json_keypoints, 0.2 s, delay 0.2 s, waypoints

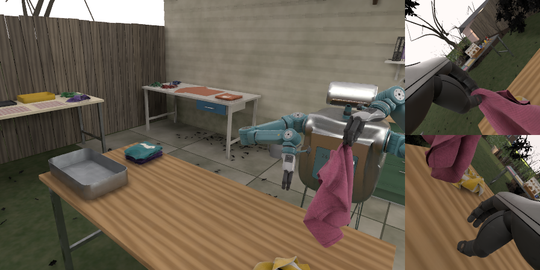R 477 -108 964, 5 2 -100, 95 30 5, 41, tips 15 19 124, 21 75 125, 4 75 125. L 582 117 1262, 38 -12 -92, -87 28 -40, 0, tips 15 -41 122, 21 -56 125, 4 -55 124. Base. Camera 1528 270 1576, -72 -61 -34, -65 76 2
{"right": {"points": [471.1, -109.5, 1083.4, 447.9, -116.8, 962.0, 506.1, -98.6, 965.1], "thumb": [14.6, 18.9, 124.3], "index": [21.3, 75.0, 125.4], "middle": [4.2, 75.0, 125.3]}, "left": {"points": [536.3, 131.2, 1372.4, 573.3, 119.8, 1258.4, 590.8, 114.2, 1266.4], "thumb": [15.1, -41.1, 122.4], "index": [21.3, -56.0, 124.8], "middle": [4.4, -54.9, 123.8]}, "base": [0.0, 0.0, 0.000]}

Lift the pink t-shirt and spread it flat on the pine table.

{"right": {"points": [470.3, -109.3, 1083.0, 447.4, -116.5, 961.6, 505.0, -98.5, 964.8], "thumb": [14.8, 18.6, 124.3], "index": [21.3, 74.5, 125.4], "middle": [4.3, 74.4, 125.2]}, "left": {"points": [523.7, 134.4, 1442.8, 573.3, 120.5, 1333.9, 589.9, 115.8, 1343.9], "thumb": [15.9, -48.6, 119.7], "index": [20.7, -49.2, 122.4], "middle": [4.4, -54.1, 123.8]}, "base": [0.1, 0.5, 0.000]}
